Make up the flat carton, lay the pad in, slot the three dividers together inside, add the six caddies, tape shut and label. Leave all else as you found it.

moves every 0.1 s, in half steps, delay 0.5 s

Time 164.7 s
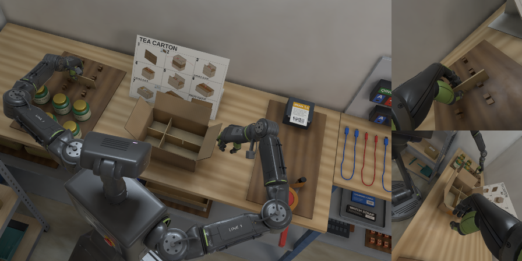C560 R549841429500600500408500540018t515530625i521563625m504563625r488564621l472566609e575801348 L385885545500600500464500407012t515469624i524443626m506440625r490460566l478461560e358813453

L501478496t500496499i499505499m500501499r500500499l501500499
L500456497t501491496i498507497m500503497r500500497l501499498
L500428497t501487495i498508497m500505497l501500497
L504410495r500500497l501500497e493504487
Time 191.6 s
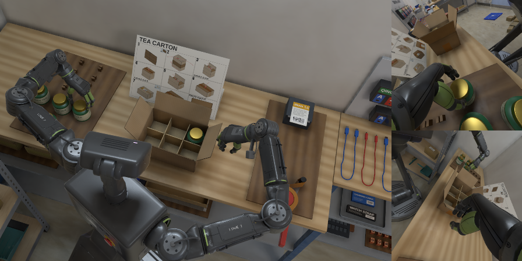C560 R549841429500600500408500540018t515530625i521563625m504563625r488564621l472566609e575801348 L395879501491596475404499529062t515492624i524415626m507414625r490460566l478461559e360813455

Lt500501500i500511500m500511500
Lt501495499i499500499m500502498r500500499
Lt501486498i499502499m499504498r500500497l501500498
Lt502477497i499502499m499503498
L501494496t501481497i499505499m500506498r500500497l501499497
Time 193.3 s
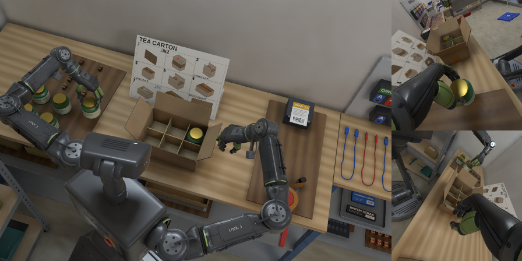C560 R549841429500600500408500540018t515530625i521563625m504563625r488564621l472566609e575801348 L409861493495596474401499515048t515485624i523422625m506422625r491460558l479460553e353813447

L606452446498468499500
L615474448498468499500
L619494451500468500500
L621506453500470500500e572486567
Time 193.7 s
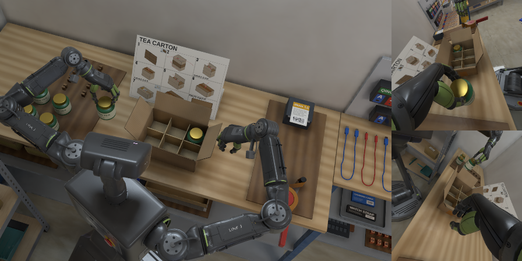C560 R549841429500600500408500540018t515530625i521563625m504563625r488564621l472566609e575801348 L431841480500597474400498492048t515485624i523422625m506422625r490458557l478458551e352813445

L621512453498474499500e587480571
L620522454500480497500e601478569
L619532456501484498500
L617536455500486500500
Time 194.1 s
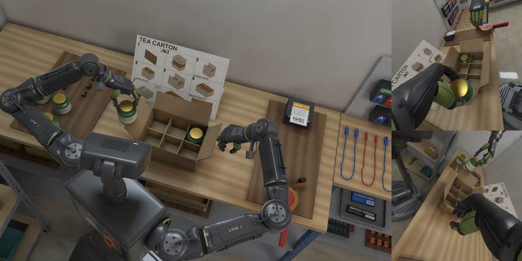C560 R549841429500600500408500540018t515530625i521563625m504563625r488564621l472566609e575801348 L451833470506596474404499473048t515485624i523422625m506422625r490457556l478458551e358811453

L617538455500488500500
L616538456503488500500e642498535
L609540458503490500500e632504522
L572546473500492500500e589514509
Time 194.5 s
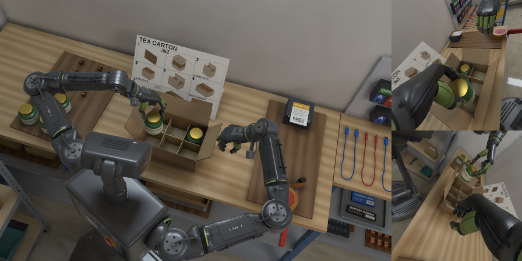C560 R549842429500600500408500540018t515530625i521563625m504563625r488564621l472566609e575801348 L481838459511596475411499455048t515485624i523422625m506422625r490457556l478458551e376807468

L530548488e542522502
L506530499e509514502
hold
L496500502
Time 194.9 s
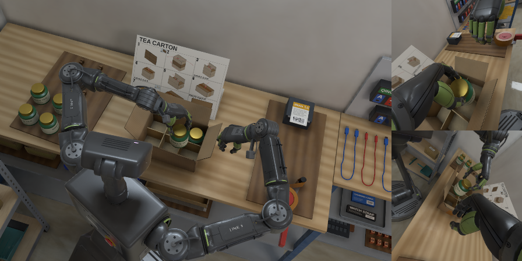C560 R549841429500600500408500540018t515530625i521563625m504563625r488564621l472566609e575801348 L506846450513596477415499448048t515485624i523422625m506422625r490457556l478458551e405806479

hold
hold
hold
hold
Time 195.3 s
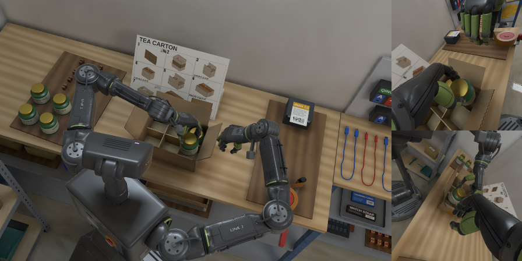C560 R549842429500600500408500540018t515530625i521563625m504563625r488564621l472566609e575801348 L513854447514596476416498446048t515485624i524422625m506422625r490457556l478458551e417809480

L497498500
hold
hold
hold
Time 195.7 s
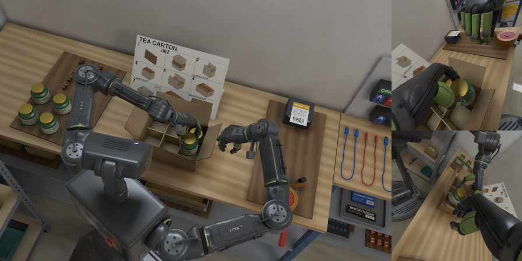C560 R549841429500600500408500540018t515530625i521563625m504563625r488564621l472566609e575801348 L513854447514596476416499446048t515485624i524422625m506422625r490457556l478458551e417809480

L501504498
L502512497t500482497
L504522495
L502530497
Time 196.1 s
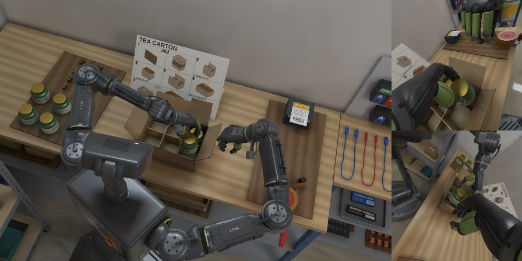C560 R549841429500600500408500540018t515530625i521563625m504563625r488564621l472566609e575801348 L513854448514596476416498446048t515485624i524422625m506422625r490457556l478458551e417809480

L501538498503500500500
L500544497
L500554497
L498562499
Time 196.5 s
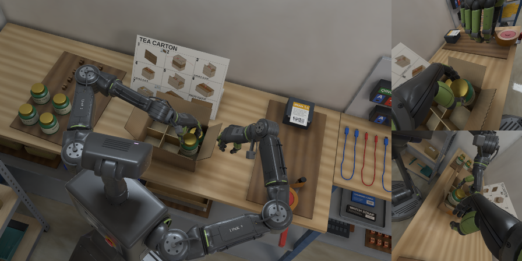C560 R549841429500600500408500540018t515530625i521563625m504563625r488564621l472566609e575801348 L514856448514596476416499446048t514485624i524422625m506422625r490457556l478458551e417810480

L498558499
L498548499e498522499
L498532499
L498518499
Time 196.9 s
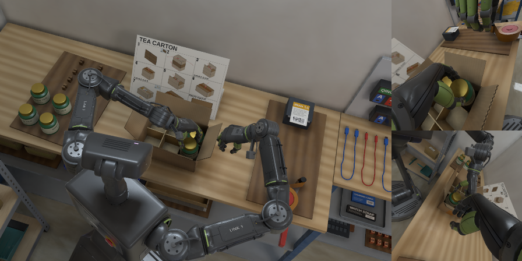C560 R549841429500600500408500540018t515530625i521563625m504563625r488564621l472566609e575801348 L514866447514596477416499446048t514485624i524422625m506422625r490457556l478458551e419815480

hold
L497504498
hold
hold
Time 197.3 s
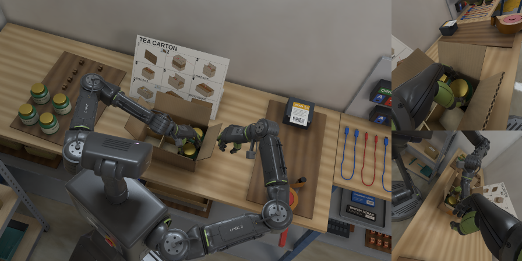C560 R549841429500600500408500540018t515530625i521563625m504563625r488564621l472566609e575801348 L514878448514596477416499446048t514485624i524422625m506422625r490457556l478458551e419822480

L497498498t501486498i499506499m500507498
L497488498t500495500i500502500m500503500
L500456497t500501500i500499500m500499500
L498418499t500503500i500497500m500497500
L492388501t500505500i500495500m500495500e488438506
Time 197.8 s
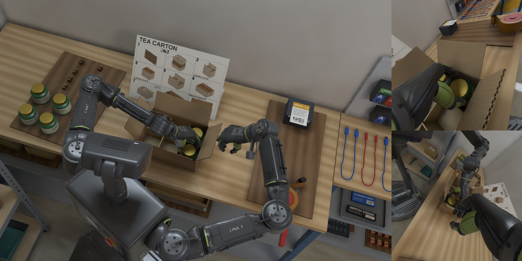C560 R549841429500600500408500540018t515530625i521563625m504563625r488564621l472566609e575801348 L514879448514596477416500446048t514485624i524423625m506422625r490457556l478458551e419823480

Re499502504 L478380506t501506500i500493500m500494500r500502504l500501504e476432501
L441404520r500501503l500501503e428452497
L403440536r500502507l501502506e387476485
L382468547497502500500r500501504l500500503e358492470
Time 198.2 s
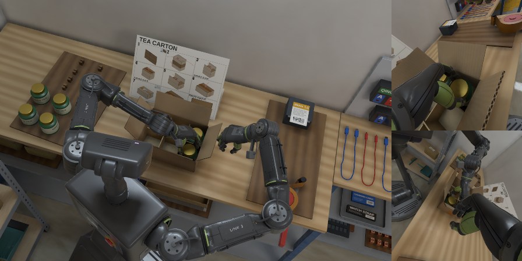C560 R549842429500600500408500540018t515530625i521563625m504563625r488564621l472566609e575801348 L514875448514596477416499446050t514486624i524422625m506421626r490457556l478458551e419821480

L375486552r500500504l500500503
L375492552r500500502l500500502
L375490552r500500502
L375490546r500500502
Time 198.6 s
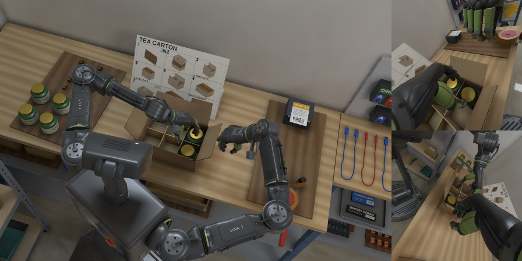C560 R549842428500600500408500540018t515530625i521563625m504563625r488564621l472566609e575801348 L508853450514597478416500446060t514491624i524416625m506416626r490458559l478459553e411809480

L373492542r500500502l500500501
L372492540r500501501
L371492538500502500500r500501501
L372498534502510501500
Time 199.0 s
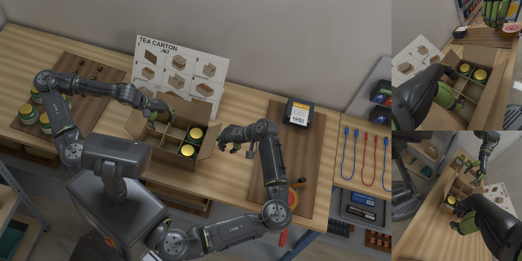C560 R549841429500600500408500540018t515530625i521563625m504563625r488564621l472566609e575801348 L482848461514596477416499446062t515492624i524415625m506415626r490459563l478460557e379809470

L371504528506520502500l501501501e455518414
L372514521510532503500e467524426
L374522515513542503500e479522443
L373528510516548502500e486522453
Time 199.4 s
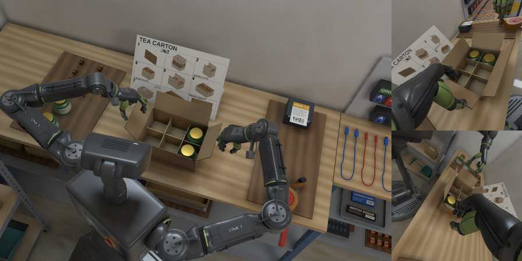C560 R549841429500600500408500540018t515530625i521563625m504563625r488564621l472566609e575801348 L458847469514596477416500446062t515492624i524415625m506415626r490459565l478460558e355813449

L373528507517552501500
L371530506516554502500
L373530507518554504500
L373530507518552504500
